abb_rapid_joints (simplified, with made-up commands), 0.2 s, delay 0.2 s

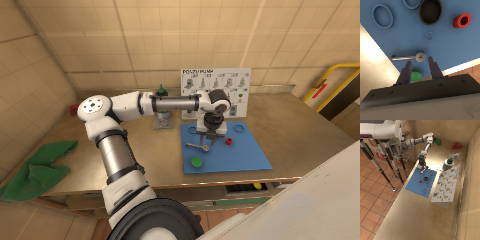R joints -17 101 81 128 -104 -90 102, 489 -278 964, 1 0 -100, -55 -83 0, 41. Torso joints 623. Base. Head -24 44. Camera 245 -34 1418, 65 -29 -70, -41 -91 0
MoveAbsJ [-17.1,101.4,81.4,127.5,-103.9,-89.9,102.3], v10, fine, tool0;
g_MoveTo 41.0;
Set_torso [622.9];
Set_base [0.0,0.0,0.0];
Set_head [-24.1,44.2];

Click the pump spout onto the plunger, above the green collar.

MoveAbsJ [-16.6,100.8,82.3,127.8,-103.5,-89.6,102.0], v20, fine, tool0;
Set_base [-0.1,0.1,0.0];
Set_head [-24.2,44.2];
